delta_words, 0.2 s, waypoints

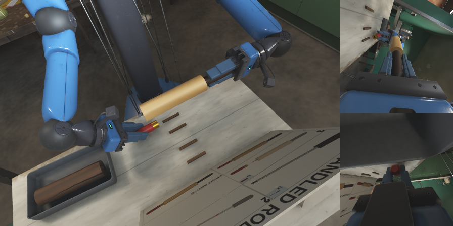R -164 512 280, 63 70 35, -50 2 86, 25. L 54 407 372, -89 1 -46, 8 -98 -17, 26. Base. Camera 541, -12 83 55, 99 14 0

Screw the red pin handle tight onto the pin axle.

R left 3 up 15 near 1 tipnear 5 tipright 3 close 25 L up 1 away 1 tipaway 0 close 26 B500500500
